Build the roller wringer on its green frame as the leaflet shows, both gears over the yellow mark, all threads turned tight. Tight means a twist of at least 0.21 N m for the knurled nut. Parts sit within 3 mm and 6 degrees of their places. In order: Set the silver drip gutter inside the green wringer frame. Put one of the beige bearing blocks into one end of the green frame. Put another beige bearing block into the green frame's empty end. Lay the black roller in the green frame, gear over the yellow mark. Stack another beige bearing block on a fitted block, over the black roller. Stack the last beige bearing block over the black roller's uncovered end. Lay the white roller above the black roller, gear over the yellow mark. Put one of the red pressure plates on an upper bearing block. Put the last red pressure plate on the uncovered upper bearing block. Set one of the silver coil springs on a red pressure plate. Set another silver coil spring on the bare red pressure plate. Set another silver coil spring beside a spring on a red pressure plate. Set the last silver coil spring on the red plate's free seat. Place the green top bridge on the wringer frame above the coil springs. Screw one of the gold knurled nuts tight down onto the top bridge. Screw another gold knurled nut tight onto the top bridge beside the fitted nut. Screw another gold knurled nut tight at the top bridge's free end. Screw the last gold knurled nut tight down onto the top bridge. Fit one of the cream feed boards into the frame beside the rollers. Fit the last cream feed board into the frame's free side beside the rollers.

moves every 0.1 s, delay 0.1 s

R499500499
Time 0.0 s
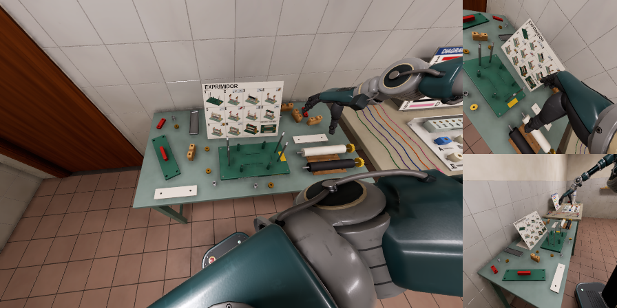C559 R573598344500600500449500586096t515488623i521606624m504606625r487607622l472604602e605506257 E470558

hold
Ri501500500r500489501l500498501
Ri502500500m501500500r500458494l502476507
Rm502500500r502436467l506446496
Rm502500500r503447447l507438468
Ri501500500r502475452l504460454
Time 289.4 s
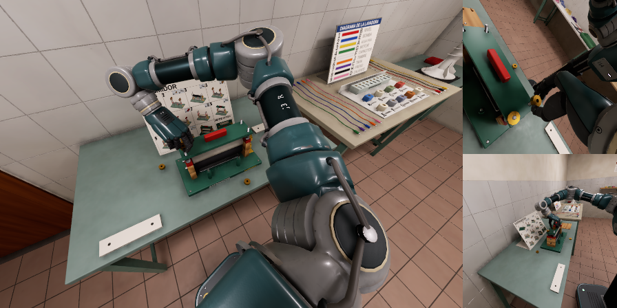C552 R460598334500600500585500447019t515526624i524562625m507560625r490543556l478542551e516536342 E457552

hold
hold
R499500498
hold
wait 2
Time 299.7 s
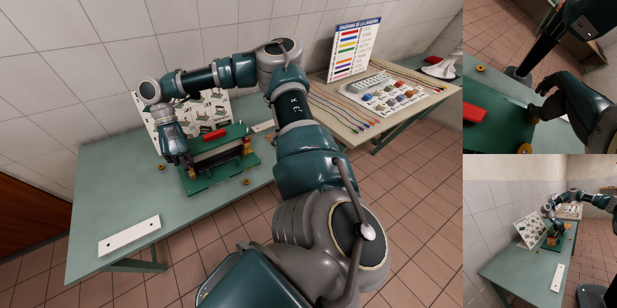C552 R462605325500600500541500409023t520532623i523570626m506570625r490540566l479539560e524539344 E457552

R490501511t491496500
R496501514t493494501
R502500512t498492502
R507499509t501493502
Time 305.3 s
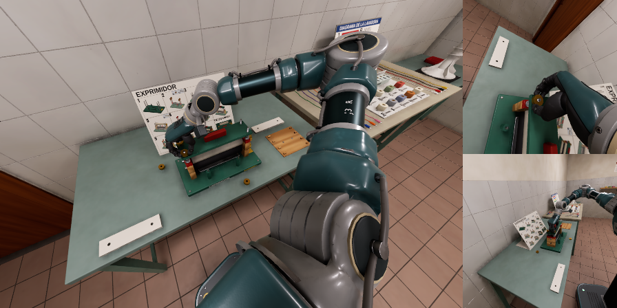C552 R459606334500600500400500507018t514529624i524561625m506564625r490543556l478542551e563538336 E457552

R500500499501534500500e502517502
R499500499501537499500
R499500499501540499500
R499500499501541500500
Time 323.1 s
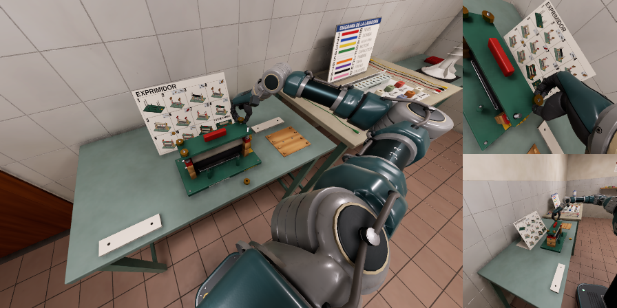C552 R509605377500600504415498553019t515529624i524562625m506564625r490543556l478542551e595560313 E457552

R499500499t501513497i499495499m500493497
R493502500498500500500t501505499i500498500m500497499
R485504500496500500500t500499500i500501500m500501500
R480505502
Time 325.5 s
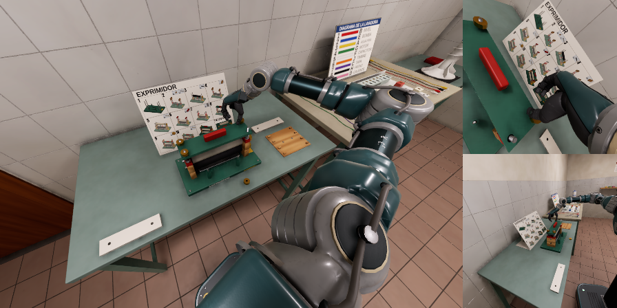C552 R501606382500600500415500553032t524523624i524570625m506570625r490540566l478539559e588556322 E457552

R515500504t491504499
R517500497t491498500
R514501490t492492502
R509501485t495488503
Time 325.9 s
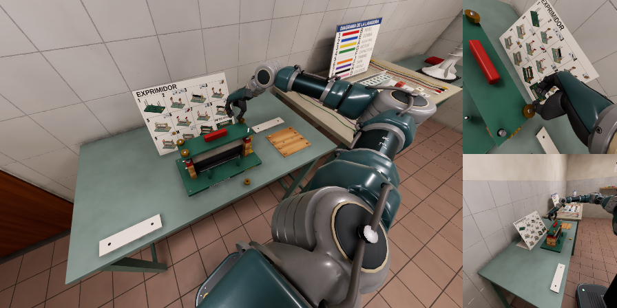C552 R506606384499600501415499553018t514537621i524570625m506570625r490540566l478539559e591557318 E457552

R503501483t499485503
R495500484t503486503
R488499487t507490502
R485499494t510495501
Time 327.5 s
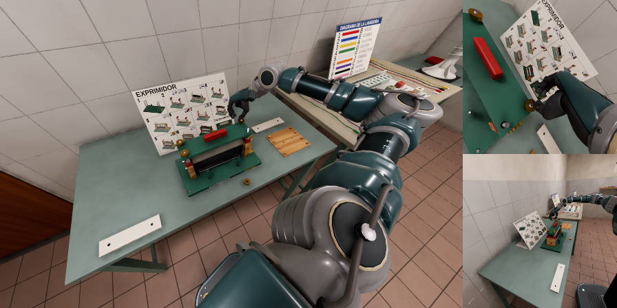C553 R508606381499600501415499553018t507537620i524570625m506570625r490540566l478539559e593558316 E457552

R489500486t504485503e499502500
R485499493t508491502
R483499500t511498501
R486499506t513504501
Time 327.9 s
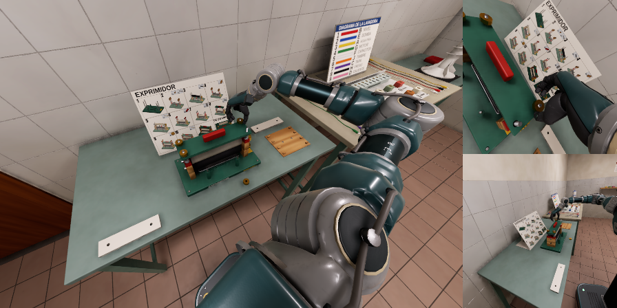C552 R504606378500600500415500552044t506511624i524570625m506570625r490540566l478539559e590558318 E457552

R490500511t512512500
R495500513t507519500
R501499514t500524499
R507499512t494526498
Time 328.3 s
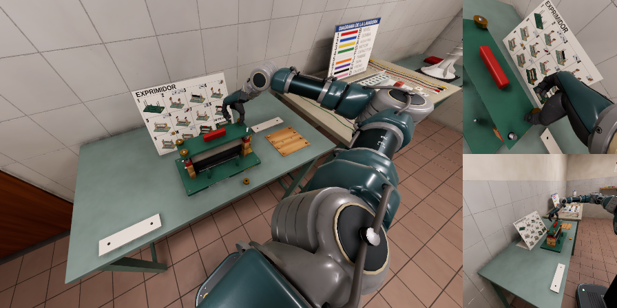C552 R502606382500600499415500553047t530508625i524570625m506570625r490540566l478539559e588556322 E457552

R512500509t489526497
R519501505t486520497
R524501501t480517498
R519500494t476511499
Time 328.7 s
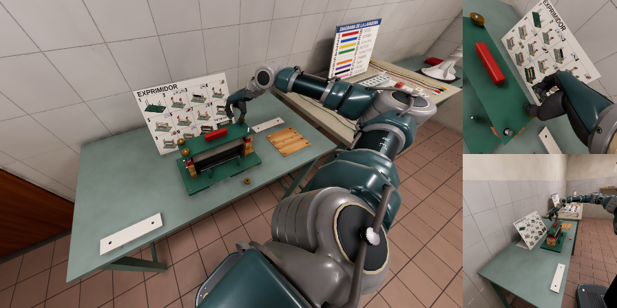C552 R507606383499600499415500553025t537530622i524570625m506570625r490540566l478539559e592558319 E457552

R510499488t472502500
R506498490t471494501
Rt473489501
Rt476490500
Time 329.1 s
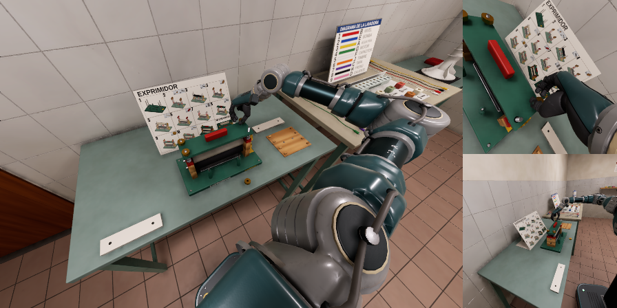C552 R510605378500600500415500553025t515530623i524570625m506570625r490540566l478539559e595559315 E457552

Rt483495498
Rt503494501
Rt511495502
R499499497t513497502
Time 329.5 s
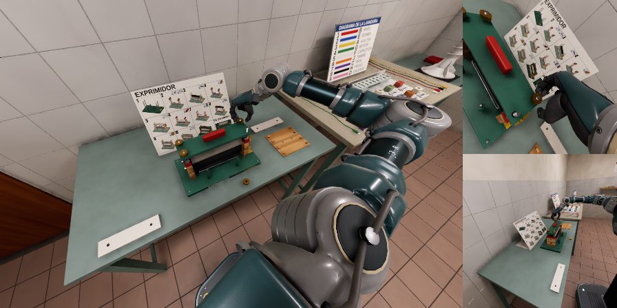C552 R510605378500600500415499552030t504525622i524570625m506570625r490540566l478539559e594559314 E457552

R498499497
R497499497t503500501
R498499497
hold
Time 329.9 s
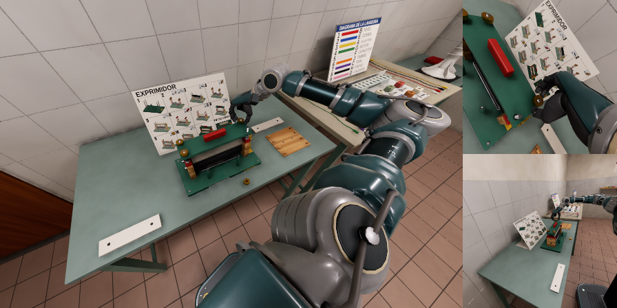C552 R509605377500600500415499552032t514523624i524570625m506570625r490540566l478539559e594559314 E457552

Rt501500500
hold
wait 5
R492500499
R485500500501500500500
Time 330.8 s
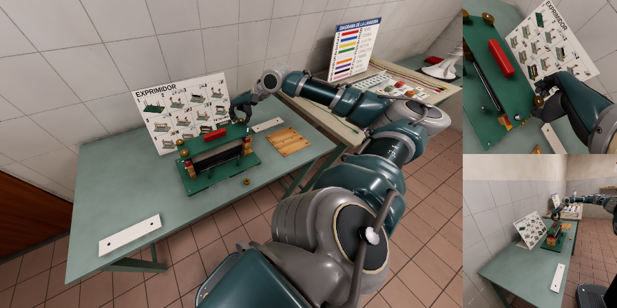C552 R508605377499600500415499553032t515523624i524570625m506570625r490540566l478539559e594559315 E457552

R483500502
R484499504
R487499509t500509499
R491500513t498512499
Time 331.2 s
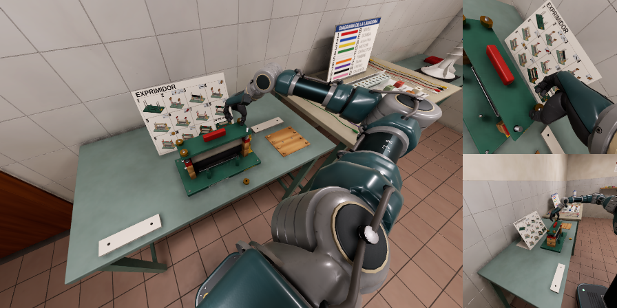C552 R502605379500600501415500553041t519514625i524570625m506570625r490540566l478539559e589557320 E457552

R498500515t494514498
R505500514t491513498
R512500510t490509499
R517500502t490502500
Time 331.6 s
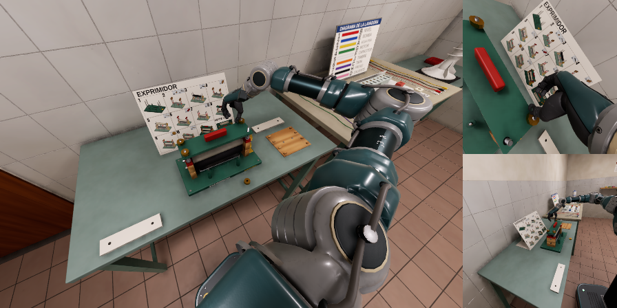C552 R503605384500600501415499553023t517532623i524570625m506570625r490540566l478539559e589556321 E457552

R521500496t493497501
R522499491t494492501
R513499484t498489502
R502498479500497500500t503493501
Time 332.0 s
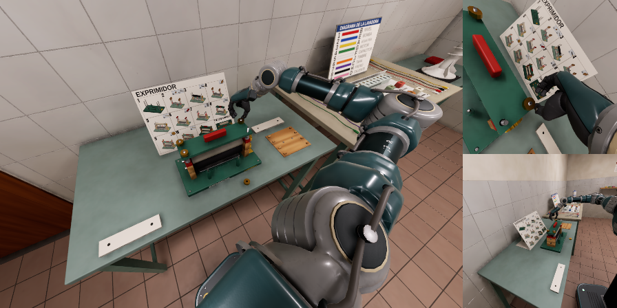C552 R510605382500600501415499553026t510529623i524570625m506570625r490540566l478539559e593558315 E457552

R497498485500482499500t505496501
R498499494500466499500
R499500499500456500500t502499500
R500500500500451500500
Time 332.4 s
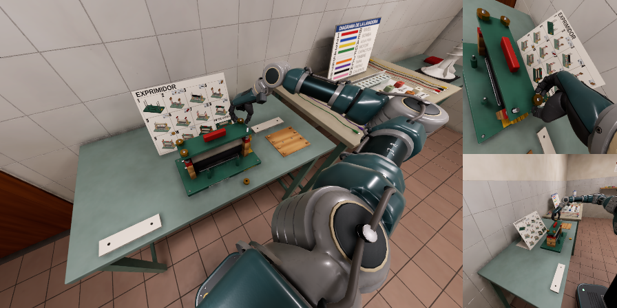C552 R510605378500600501402500521031t515524624i524570625m506570625r490540566l478539559e591557319 E457552

R499499499500448500500
R499498498500447500500
R499498498500447500500
R500499498500448499500e455483528
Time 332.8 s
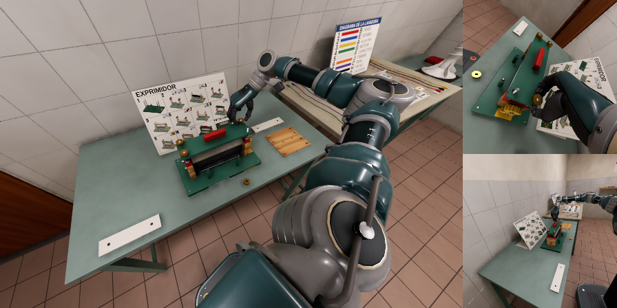C552 R510605377500600501415500447032t515523624i524570625m506570625r490540566l478539559e576553331 E457552

R500500498500461499500
R500497499500482500500
hold
hold
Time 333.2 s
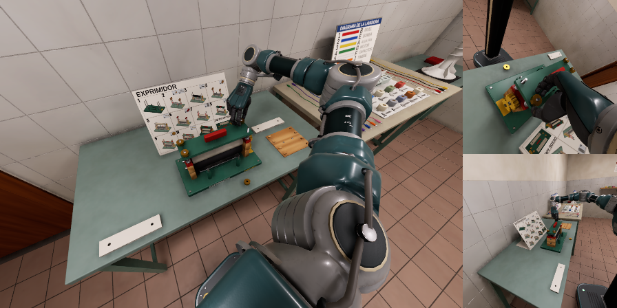C552 R510605377499600500447500415032t515523624i524570625m506570625r490540566l478539559e568549335 E457552

hold
hold
hold
R501501500
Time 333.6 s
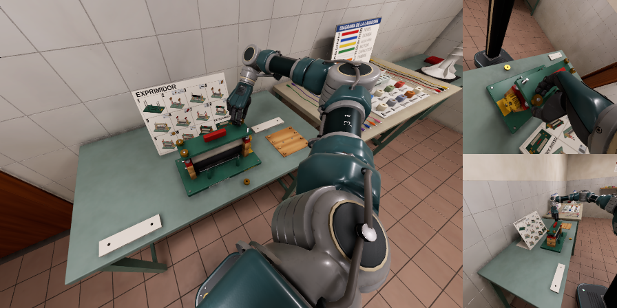C552 R510605377500600500447500415032t515523624i524570625m506570625r490540566l478539559e567549336 E457552

R503501500
hold
R501499499
hold
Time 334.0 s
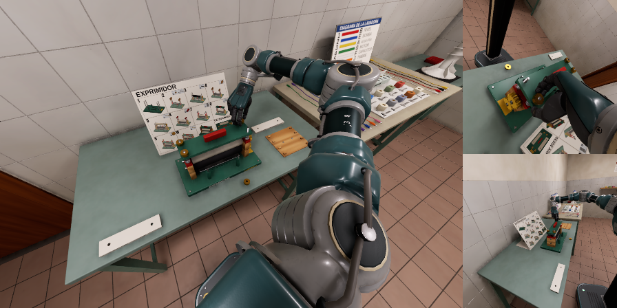C552 R510606378500600500447500415032t515523624i524570625m506570625r490540566l478539559e567549336 E457552

hold
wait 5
R499499496501484500500
R498498495501467499500
R497498496500461499500e470493512
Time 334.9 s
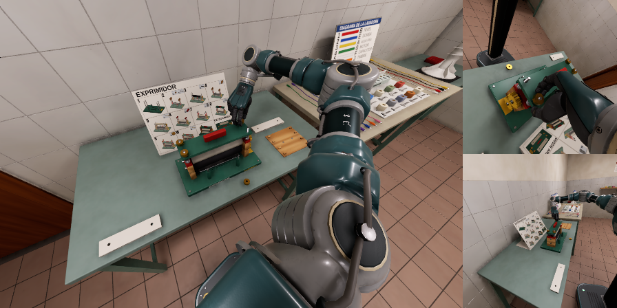C552 R510606377500600501461501408032t515523624i524570625m506571625r490540566l478539559e562549338 E457552

R498499497499464499500e473494510
R500498498500477500500
hold
hold
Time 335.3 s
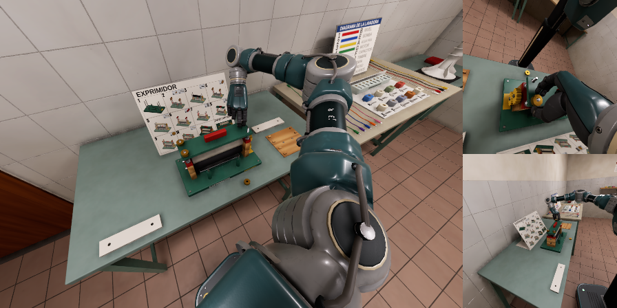C552 R510606377500600501503501400032t515523624i524570625m506571625r490540566l478539559e557547340 E457552

hold
R499499499t500502500i500499500m500498500
R499498499499500500500t500505500i500496500m500496500
R500499499m500496500
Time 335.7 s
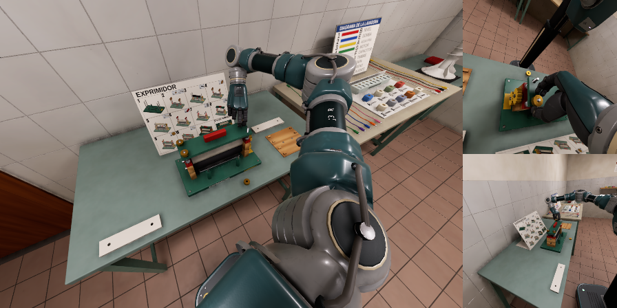C552 R510606377500600501502501400030t515524624i524570625m506570625r490540566l478539559e556547340 E457552

Rt500504500i500496500m500496500
Rt500504500i500496500m500496500
R500500498500504500500t500499500i500496500m500496500
R500500498501522500500i500501500m500498500
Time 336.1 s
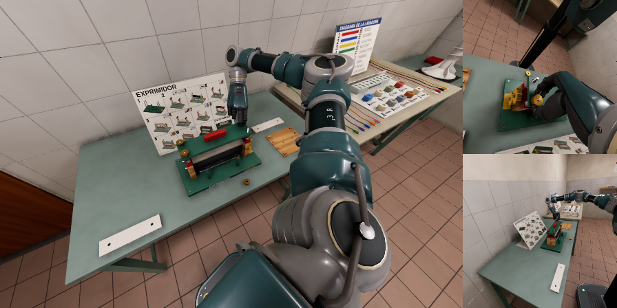C552 R510606377500600500502500400022t515528624i524565625m506565625r490540566l478539559e556547340 E457552

R500500498501540500500t501511497i499497499m500496498r500500499
R501500498500549500500t503523493i499492498m500493497r500500497l501500498e533504486
R501499498500552500500t504530489i498486496m500488494
R500499498500552500500m499487494r500500497l501500497
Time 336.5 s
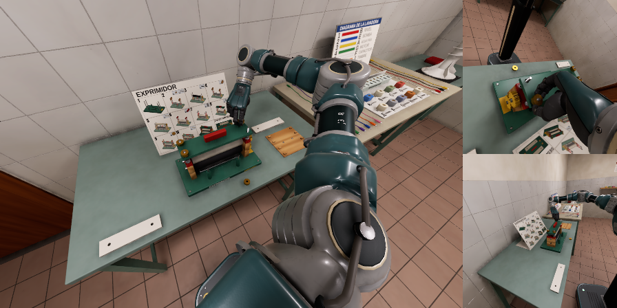C553 R510606377500600500446501416019t513529624i524564625m506564625r490540564l479539558e570549334 E457552

R500499498500552500500t505528489i498486495m499486494r500500497
R500499498500552501500l500500498
R500499498501552501500r500500497l500500498
R499499498501550500500l500501498
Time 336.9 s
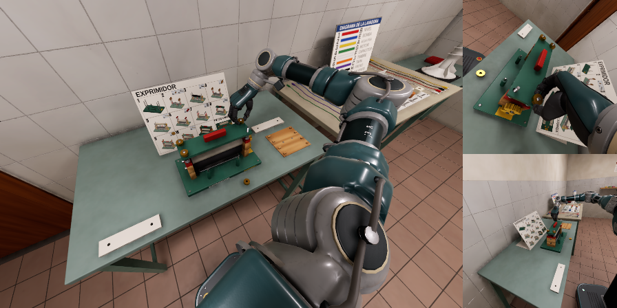C552 R510606378500600500401500487018t513530624i524564625m506563624r490540561l479540555e586555323 E457552

R499499498501548500500r500501497l500501498
R499499498501546500500e517512479
R499499498501544500500t506528489r500501498l500501498
R499499499501543501500
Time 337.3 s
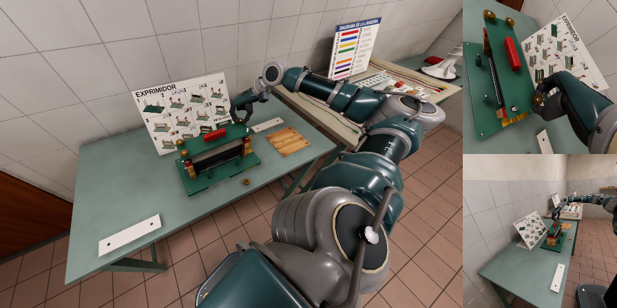C552 R510605378501600500411501546018t513530624i524564625m506563624r490541558l479541553e594559314 E457552

R499499499501543500500
R499498499500544500500m500488495r499501499l500501499
R499498499500545500500
R499499499501545499500
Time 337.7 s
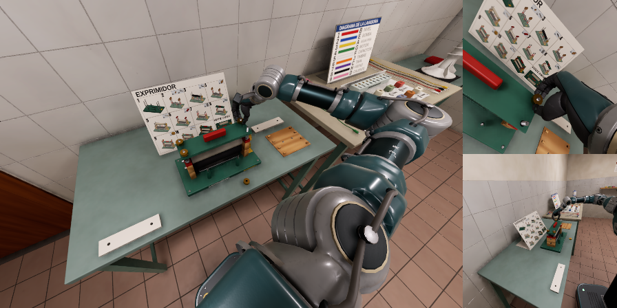C552 R510605378499600499457500590018t514530624i524564625m506563625r490541557l478542552e593558316 E457552

R499499500501546499500r500502499
R499498500501546499500
R499498500501546499500e467486528
R500498500500546499500
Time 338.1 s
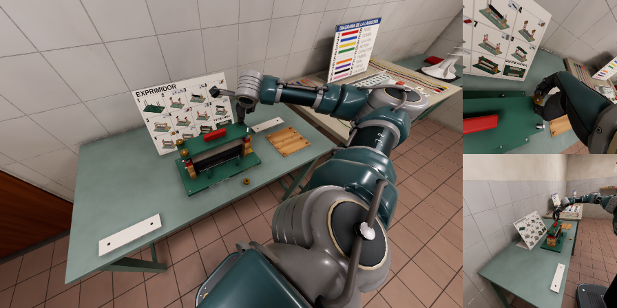C552 R510605378499600500522500598018t511530624i524563625m506563625r490543556l478542551e582553327 E457552

R500498500500546499500t510528489m499486494e463485525
R501498500500539499500
R501498499500522499500t514529489
hold
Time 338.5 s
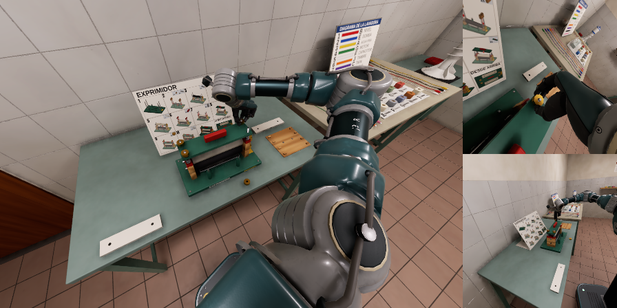C552 R510606378499600500572501569017t510530623i524561624m505564625r490543556l478542551e571550334 E457552

R502498498500502499500
hold
Rt513529489m500485493
Rt509518495i498494498m500491496
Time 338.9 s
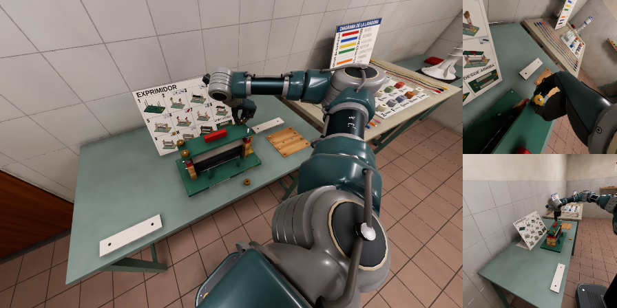C552 R510606378499600500574500567017t511530624i524561624m506564625r490543556l478542551e570550334 E457552

R502497499t501503500i500499500m500498500
Rt500499500i500501500m500501500
Rt500499500i500502500m500502500
R501498498500492500500t500500499i500502500m500503500
R499499498500471500500t500500499i500502500m500503500
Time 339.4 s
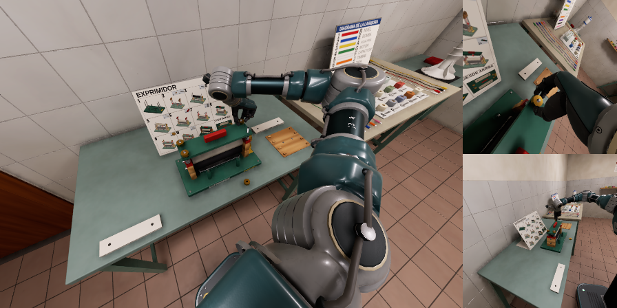C552 R510606378500600500574500568023t510526624i525563625m506565625r490543556l478542551e571550334 E457552

R499500497500453500500t502496499i500506500m500505500r500498502l500499502
R500500497500446500500t504496500i499506500r500499504l500499503
R500499498501445500500t505496501i499505501r500498507l501498505
R499499499501446500500t503499501m501501500l500499503e534517466
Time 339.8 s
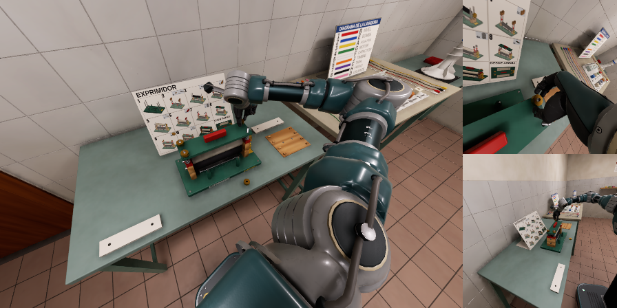C552 R509606377500600500515500599031t513523624i524569625m506570625r490542559l478541553e587555323 E457552

R499499499501453500500r500500504l501498504
R499499499501473501500t500501500r500500502
Rr500500502l501499503
Rt500501500
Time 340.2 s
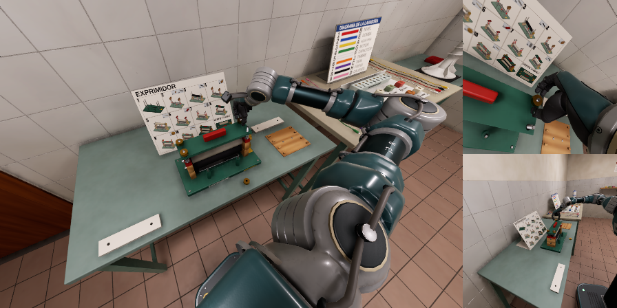C552 R509605378500600501463499593033t515522624i524570626m506571625r490541564l479539558e593558316 E457552

R500499499500500500500r500500502
Rr500499501l500500501
Rr500499501
hold
